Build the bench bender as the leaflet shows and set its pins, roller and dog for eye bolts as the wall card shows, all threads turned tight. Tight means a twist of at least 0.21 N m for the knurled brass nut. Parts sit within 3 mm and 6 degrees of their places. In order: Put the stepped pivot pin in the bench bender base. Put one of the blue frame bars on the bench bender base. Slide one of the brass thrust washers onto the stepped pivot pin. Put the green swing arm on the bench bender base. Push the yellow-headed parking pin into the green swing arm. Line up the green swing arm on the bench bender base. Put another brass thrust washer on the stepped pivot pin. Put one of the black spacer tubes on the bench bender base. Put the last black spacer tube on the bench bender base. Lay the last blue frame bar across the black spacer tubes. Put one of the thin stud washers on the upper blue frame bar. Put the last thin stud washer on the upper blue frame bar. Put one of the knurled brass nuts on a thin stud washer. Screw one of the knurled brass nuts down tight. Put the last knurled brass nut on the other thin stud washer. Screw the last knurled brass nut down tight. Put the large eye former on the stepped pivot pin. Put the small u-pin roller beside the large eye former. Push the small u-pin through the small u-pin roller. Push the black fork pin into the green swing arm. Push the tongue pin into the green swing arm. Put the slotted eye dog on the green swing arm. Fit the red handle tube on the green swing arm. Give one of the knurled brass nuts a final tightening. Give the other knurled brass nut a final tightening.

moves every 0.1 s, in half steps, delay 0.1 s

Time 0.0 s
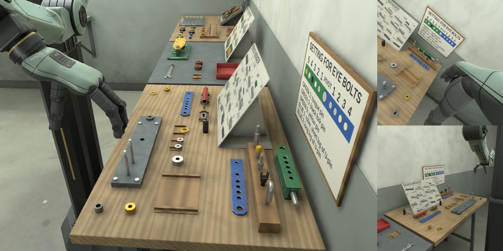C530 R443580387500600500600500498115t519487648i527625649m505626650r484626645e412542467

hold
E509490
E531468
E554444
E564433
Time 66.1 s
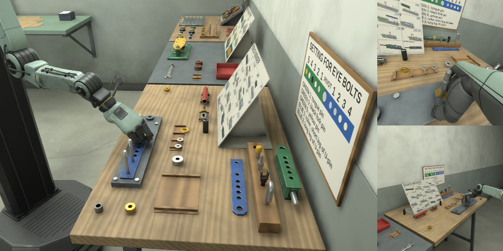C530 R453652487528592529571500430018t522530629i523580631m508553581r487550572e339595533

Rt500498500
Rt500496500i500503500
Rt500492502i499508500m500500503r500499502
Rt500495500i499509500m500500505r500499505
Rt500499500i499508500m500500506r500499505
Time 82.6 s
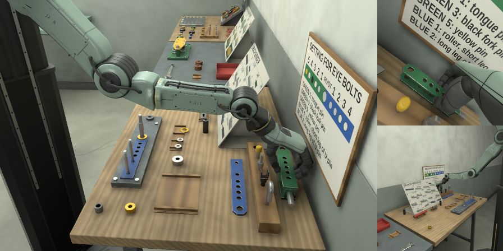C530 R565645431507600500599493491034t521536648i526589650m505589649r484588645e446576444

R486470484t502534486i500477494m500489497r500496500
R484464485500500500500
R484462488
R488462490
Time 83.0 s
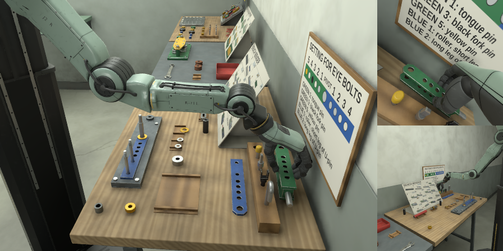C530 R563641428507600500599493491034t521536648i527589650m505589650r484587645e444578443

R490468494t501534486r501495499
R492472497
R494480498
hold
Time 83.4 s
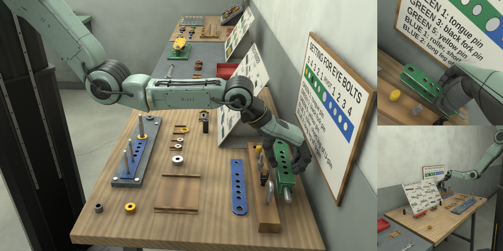C530 R560635426507600500599493491034t521536648i527589650m505588650r484587645e442579442

hold
hold
hold
hold
R499464502
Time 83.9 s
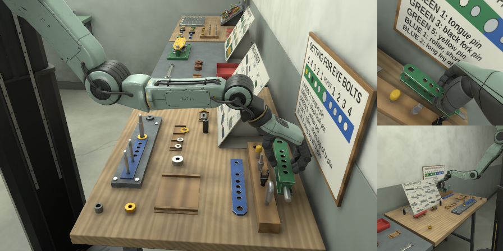C530 R560635426506600500599494491034t521536648i527589650m505588650r484587645e442579442

R499434502
R500406500
R494394498500502500500
R486396489500510500500t500534486
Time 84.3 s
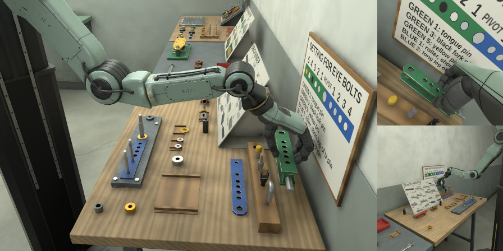C530 R561621426507600500599493491034t521536648i527589650m505588650r484587645e443578442

R473414476500518500500
R459448464500528500500
R450478456500534500500
R446494451500536500500
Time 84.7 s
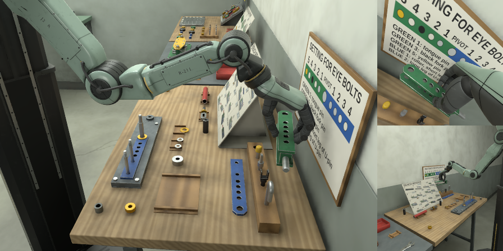C530 R555607421507600499597493478034t520536648i527589650m505589650r484587645e441580442

R447494452500538500500
R447494452499538502500
R447494452499538502500
R449494453500538500500
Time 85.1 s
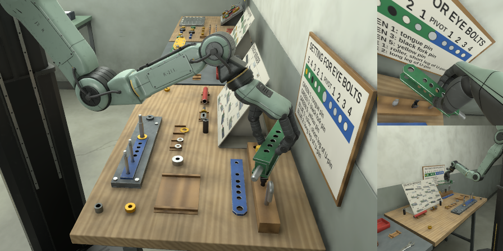C530 R542607409506600497585493448034t520536648i527589650m505589650r484587645e433585442

R447494452500538500500
R447492452497538501500
R447494452497538501500
R447494452499536502500
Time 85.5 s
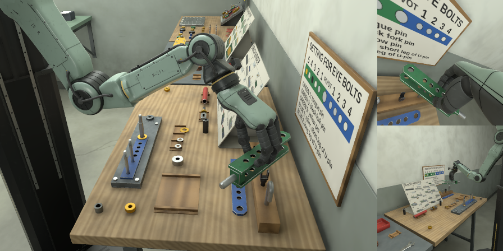C530 R531607399505600495566493426034t520536648i527589650m505589650r484587645e428587442

R446494454499536502500
R447494452499538502500
R449494453499538502500
R449498453499538502500
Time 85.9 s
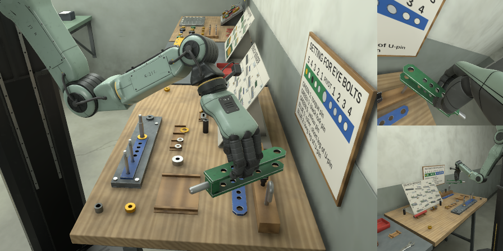C530 R521608390503600495546494411034t520536648i527589650m505589650r484587645e426588441

R447504452499538502500
R447512452498538499500t499534486m501490497
R448518455498536499500
R448520455499536502500
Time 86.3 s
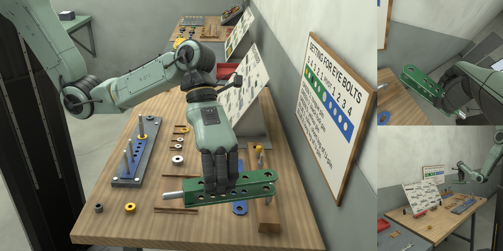C530 R508611378502600494515494401034t519536648i527589650m505589650r484587645e424589439

R449520453499536502500
R449520453499538502500
R448520455499538502500
R449520453499536502500
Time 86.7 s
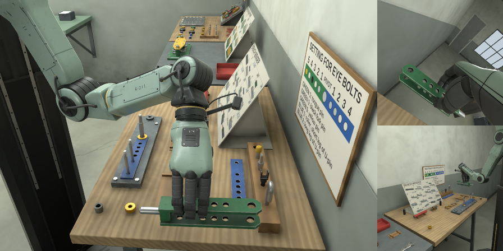C530 R498617368499600494490494401034t518536648i527589650m505589650r484588645e423589437

R449520453499536502500
R450518456498536499500
R448518455498538499500t502534486i501478495
R449520453499538502500
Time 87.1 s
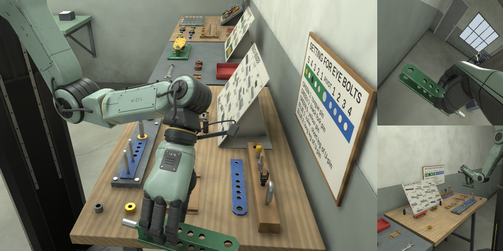C530 R485624357498600495458495409034t518536648i527589650m505589650r484588645e423587431

R449520453499536502500
R450520456499536502500
R453516458500534500500
R459512464500530500500
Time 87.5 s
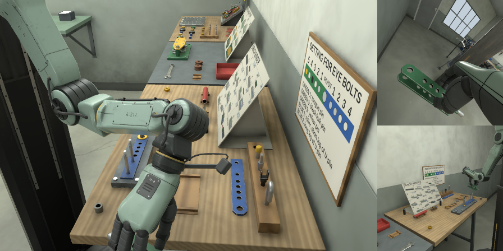C530 R474630346496600496434494425034t518536648i528589650m506590650r484586645e424585424

R467508470497524501500
R477504481497516501500t504533487m500488497r500496499
R486498489499510502500
hold
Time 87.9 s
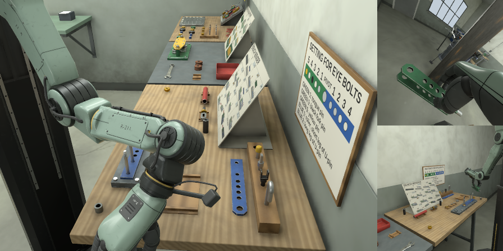C530 R468634340495600497423494437034t518536648i529589650m506590650r484585645e425583420

R497492501
R499492502
Rt505534486
hold
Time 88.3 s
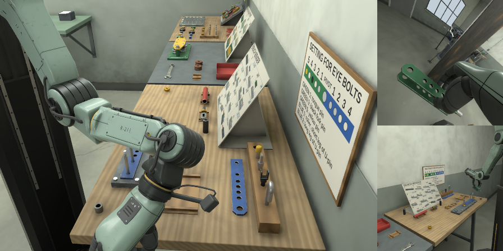C530 R467634340495600497422494437034t518536648i529589650m506590650r484585645e425583420

B498500506
B494500515
B489500527
R500490507 B485500536
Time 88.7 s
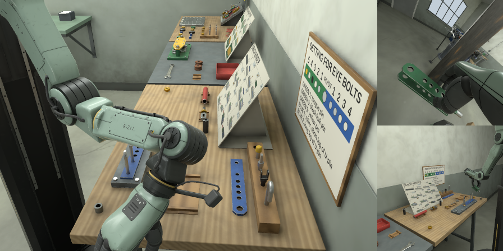C530 R470634343495600497424494435034t519536648i529589650m506589650r484584645e426583422

R500488507 B481499545
B479499552
R500490503 B477499556
B476499558
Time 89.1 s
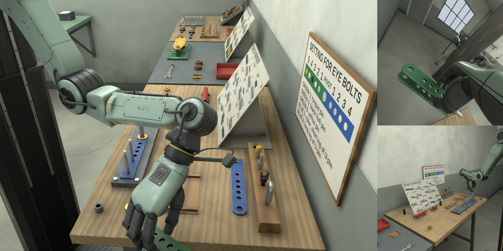C530 R482634370495600496436494423034t519536648i529589650m506589650r484584645e425583439

B475499561
B475499561
B476499558
B478499553
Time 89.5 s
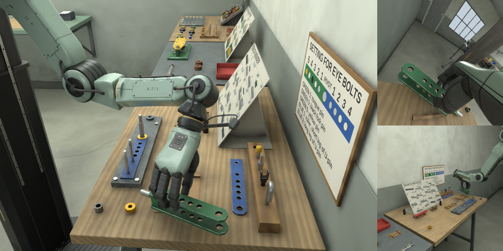C530 R490634396496600495450494414034t519536648i529589650m506589650r484584645e423582453

B481499547
R499494498 B484499538
B488499528
B492500518
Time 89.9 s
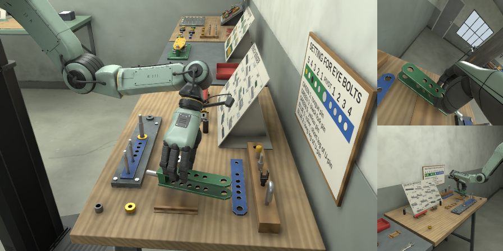C530 R493634419497600494462494408034t519536648i529589650m506589650r484584645e418583467

R498492496 B496500508
Rt505534486i498478494m500488496
hold
hold
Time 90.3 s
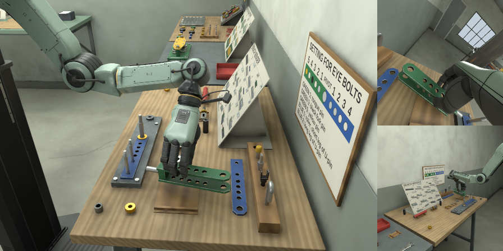C530 R493634422497600494464494407034t520536648i528589650m505589650r484584644e416583471

hold
hold
R496504502
R496518500
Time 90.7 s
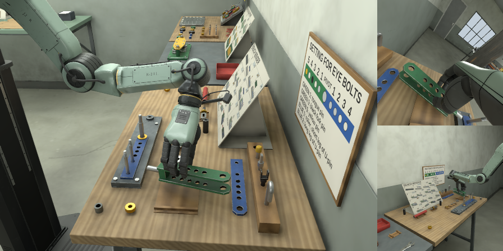C530 R493634422497600495464494407034t520536648i527589650m505589650r484583644e416583470

R494518501
R496508500499502498500
R498498501
R498494501
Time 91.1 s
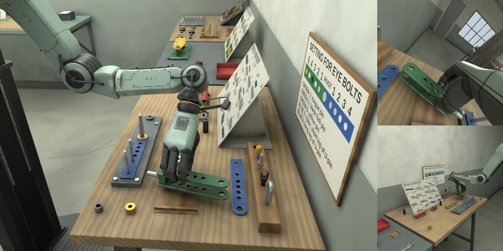C530 R492639422497600495464494407034t520536648i527589650m505589650r484583644e415583471

hold
hold
hold
R500498500502500504500
R504504498505500509500
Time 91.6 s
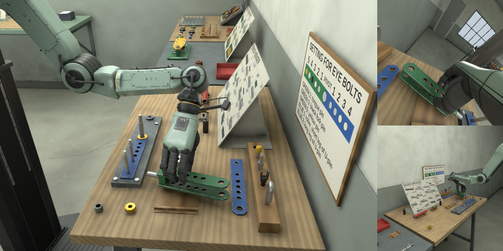C530 R492640422496600495464494407034t520536648i527589650m505589650r484583644e416583470

R504506498505500509500
R504506498504502507500
R500504500503502505500
R498508501t502526491i500483496m500492498r500499500
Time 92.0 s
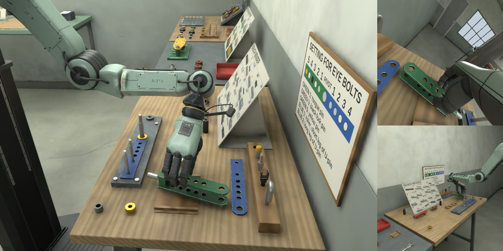C530 R492643422490600499463495407034t521536648i527589650m505588650r484583644e421579469

Rt500509497i500494499m500497499r500499500
R498498501t499500500i500501500m500501500r500501500
Rt500499500
Ri500501500m500501500r500502500
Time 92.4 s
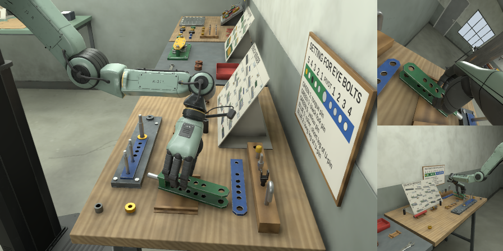C530 R493644422490600499463495407038t520533649i527591650m505590650r484583644e421579469

Rt500500499i500501500m500501500r500502500
Rt500498500i500503500m500503500r500504500
Rt500492500i500506500m500506500r500507501
Rt499484500i500507500m500508500r500509501
Rt499487500m500505500
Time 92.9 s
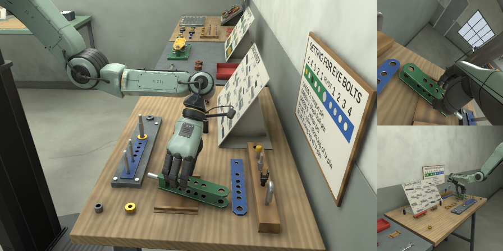C530 R492644422490600499463495407047t520529648i528595650m505594650r484589645e421579469

Rt499493500i500501500m500501500
Ri500498500
Ri500497500m500498500
Ri500497500m500497500
Ri500497500m500497500
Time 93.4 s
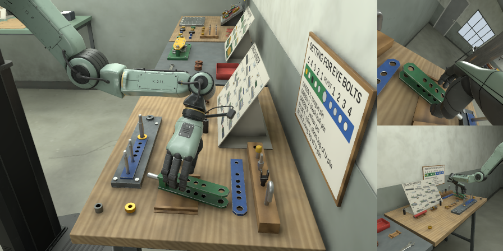C530 R492644422490600499463495407058t519519648i527596650m505596650r484594645e421579469

hold
hold
R500478500500496500500t500501500i500499500m500499500r500499500
R500460500501492502500t501504500i500497500m500499500
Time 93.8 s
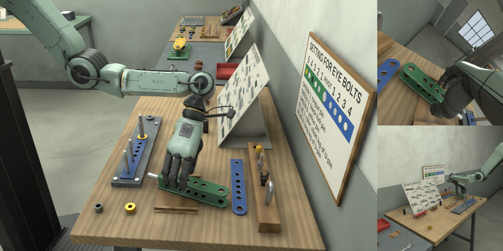C530 R492643422490600499463495407056t519519648i527594650m505594650r484594645e421579469

R498470501501482502500t500501500i500499500
R500490500502470499500
R500498500502464499500
R500498500502464499500
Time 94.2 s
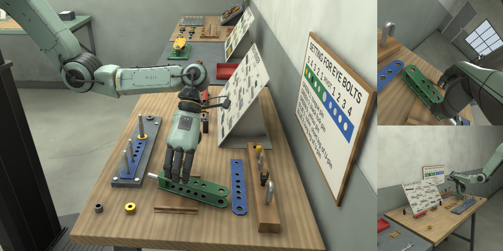C530 R492638422490600498484496401053t519520648i527592650m505593650r484593645e414584470

R498498501502464499500
R498498501502464499500
R499500498500464500500
R499500498500464500500
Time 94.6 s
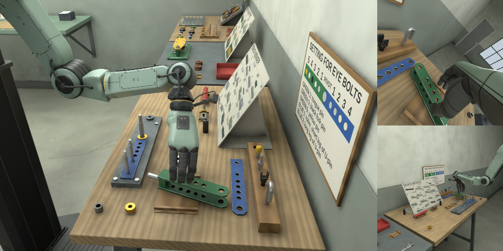C530 R492637422491600497509497400054t519520648i527592650m505593650r484593645e407588471

R500498500502464499500
R498498501502464499500
R498498501502464499500
R500498500502464499500
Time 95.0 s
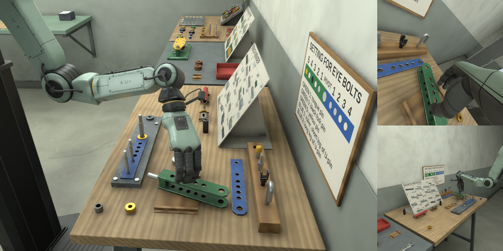C530 R492637422492600495540498408054t519520648i527592650m505593650r484593645e398592471

R499498498502464499500
R499498498502464499500
R497500499502466499500
R500498500502464499500
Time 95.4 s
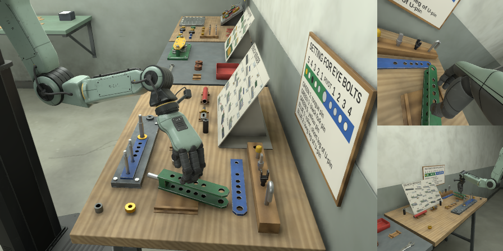C530 R492637421494600494564499423054t519520648i527592650m505593650r484593645e392594471

R500498500502464499500
R500498500504464498500
R499498498504464498500
R497498499502464499500
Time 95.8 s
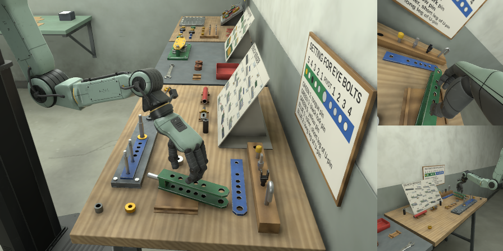C530 R492636421496600495581500441054t519520648i527592650m505593650r484593645e389595470

R498500501502464499500
R500500500502466499500
R499498498502466499500
R499496498502464499500
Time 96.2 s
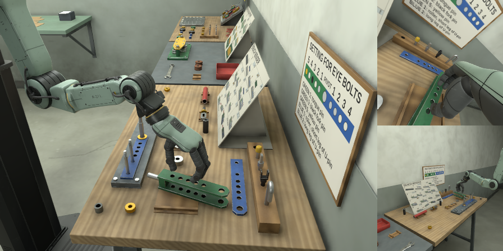C530 R492636421498600495595500469054t519520648i527592650m505593650r484593645e387595467

R499498498502464499500
R500500500503464501500
R500498500503464501500
R501496497502464499500
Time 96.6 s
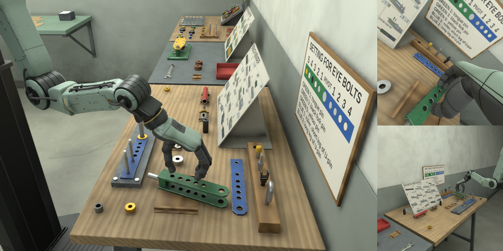C530 R492635421500600496600500497054t519520648i527592650m505593650r484593645e390593463

R499500498502464499500
R499498498502464499500
R500498500503464501500
R500498500501464502500
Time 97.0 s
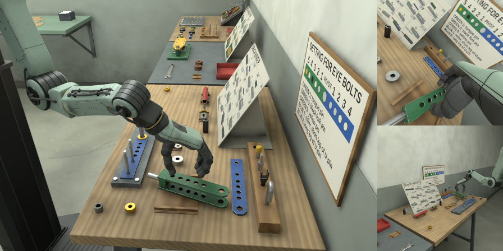C530 R492635421501600497598499522054t519520648i527592650m505593650r484593645e392592460

R500498500500464500500
R499498498503464501500
R499496498503464501500
R499494498503464501500
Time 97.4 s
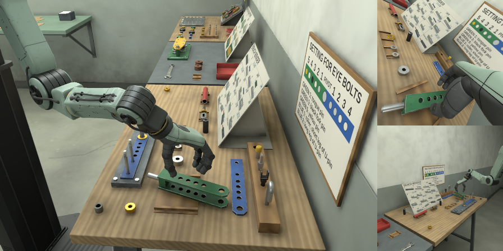C530 R492635421502600498585499552054t519520648i527592650m505593650r484593645e399588453

R499494498501466502500
R501492497501466502500
R501492497501464502500
R499494498501464502500
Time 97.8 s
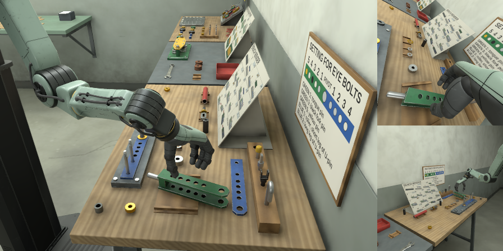C530 R492633421501600499568500573054t519520648i527592650m505593650r484593645e406583447

R499494498501464502500
R500494500501466502500
R500498500499472503500
R500504500498480501500
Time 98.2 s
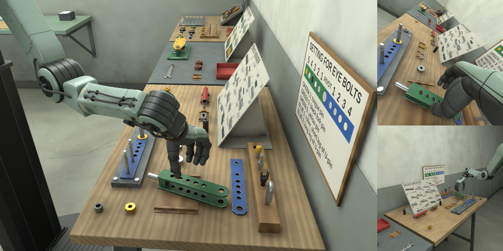C530 R492632421500600500549500587054t519520648i527592650m505593650r484593645e411578443

R500512500500488500500
R500518500
R500512500
R500504500
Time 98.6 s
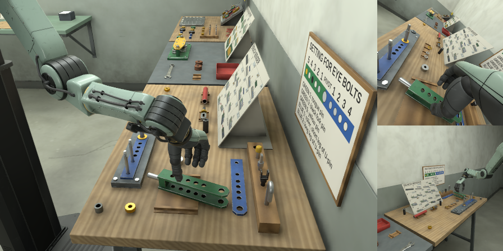C530 R492635420500600500542500591054t519520648i527592650m505593650r484593645e414575441

hold
R500500500
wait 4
R500502500
hold
hold
